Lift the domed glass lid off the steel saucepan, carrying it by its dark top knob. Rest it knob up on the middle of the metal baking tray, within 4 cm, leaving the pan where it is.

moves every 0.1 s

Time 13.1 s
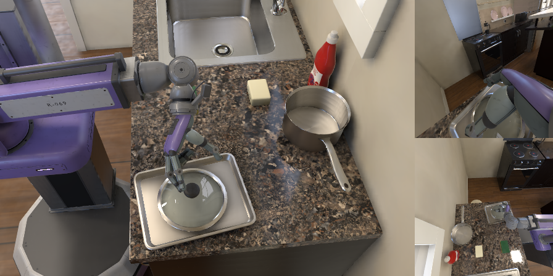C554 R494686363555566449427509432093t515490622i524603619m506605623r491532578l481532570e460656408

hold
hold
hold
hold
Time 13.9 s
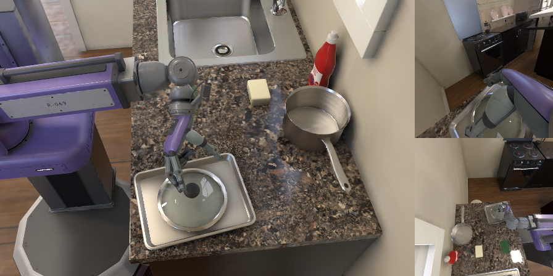C554 R494686363555566449427509432093t515490622i524603619m506605623r491532578l481532570e460656408

done
